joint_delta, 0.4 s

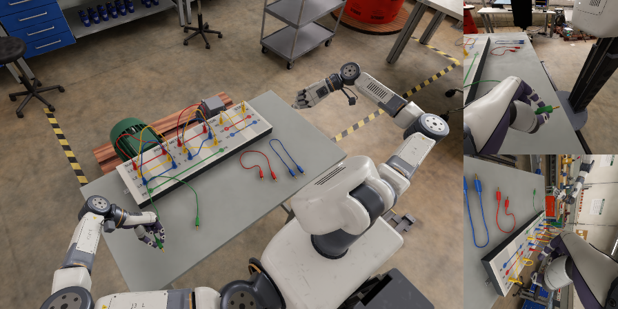R joints 90 85 -86 89 141 -67 -127, 535 -422 236, 69 21 -70, -28 96 1, 13, tips 15 27 124, 15 67 125, 7 44 74, -10 40 66, -21 39 59. L joints 101 62 -122 89 -34 86 118, 394 300 120, -62 -3 -78, -4 100 0, 1, tips 16 -36 123, 16 -60 125, 7 -45 62, -10 -43 55, -22 -42 51. Torso joints 707. Base. Camera 9 304 1043, 47 -36 -81, -58 -81 2

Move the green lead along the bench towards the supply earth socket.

R500500500500500500500499t500500500i500500500m500500500r500500500l500500499 L457507489490485491459499t501490496i501510497m500500501r500500500l500500500 B500500500
